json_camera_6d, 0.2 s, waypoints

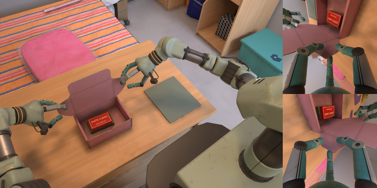R -68 -54 1021, -76 57 32, -65 -65 -40, 40, tips 0 -27 146, 25 14 146, -25 14 147. L -320 64 925, 56 -5 83, -9 99 11, 37, tips 0 26 147, 23 -13 147, -23 -14 147. Base. Camera 943, 2 -60 -80
{"right": {"position": [-0.068, -0.054, 1.021], "rotation": [0.021, 0.512, -0.859, -0.649, -0.647, -0.401], "gripper": 0.040, "thumb": [0.000, -0.027, 0.146], "index": [0.025, 0.014, 0.146], "middle": [-0.025, 0.014, 0.147]}, "left": {"position": [-0.320, 0.064, 0.925], "rotation": [0.827, 0.136, -0.546, -0.087, 0.990, 0.114], "gripper": 0.037, "thumb": [0.000, 0.026, 0.147], "index": [0.023, -0.013, 0.147], "middle": [-0.023, -0.014, 0.147]}, "base": [0.000, 0.000, 0.000]}

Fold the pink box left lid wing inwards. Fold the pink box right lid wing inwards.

{"right": {"position": [-0.074, -0.052, 1.019], "rotation": [0.013, 0.511, -0.859, -0.647, -0.651, -0.397], "gripper": 0.033, "thumb": [0.000, -0.023, 0.146], "index": [0.021, 0.012, 0.146], "middle": [-0.021, 0.012, 0.147]}, "left": {"position": [-0.314, 0.061, 0.927], "rotation": [0.827, 0.129, -0.547, -0.075, 0.990, 0.119], "gripper": 0.027, "thumb": [0.000, 0.020, 0.147], "index": [0.018, -0.010, 0.147], "middle": [-0.018, -0.011, 0.147]}, "base": [0.000, 0.000, 0.000]}
